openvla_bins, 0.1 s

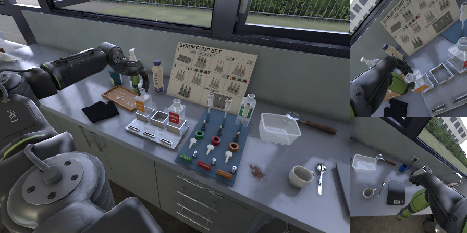R 492 19 293, 0 76 65, 74 -44 51, 96, tips 15 -12 123, 21 106 124, 4 106 125, -13 107 122, -28 104 102. L -146 -113 757, 2 76 66, -48 58 -66, 21, tips 15 -27 124, 24 -64 126, 5 -63 125, -10 -43 56, -22 -42 51. Base. Head 48 41. Camera 578, 0 -76 -66

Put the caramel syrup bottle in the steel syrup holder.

128 128 128 128 128 128 255 128 128 128 128 128 128 128 128 128 128 128 128 128 128 128 128 128 128 128 128 128 61 128 131 128 128 125 128 128 126 128 128 128 128 128 128 128 128 128 128 128 128
